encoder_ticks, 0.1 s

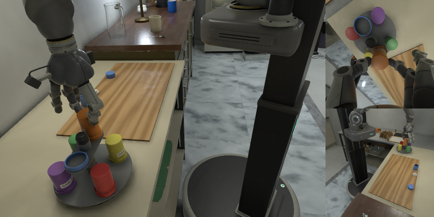R joints -58 43 11 95 -25 51 66, 297 534 197, 1 -1 -100, 100 -7 1, 41, tips 0 -33 175, 30 95 177, 0 31 178, -30 95 177. Torso joints 909. Base. Camera -182 800 533, 52 -64 -56, -81 -58 -8
1389,2534,2177,3128,1759,2629,2797,41,0,-33,175,30,95,177,0,31,178,-30,95,177,909,0,0,2048

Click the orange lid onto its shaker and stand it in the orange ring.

1388,2540,2176,3128,1760,2621,2801,26,0,-13,169,30,95,177,0,-2,165,-30,94,177,909,0,0,2048
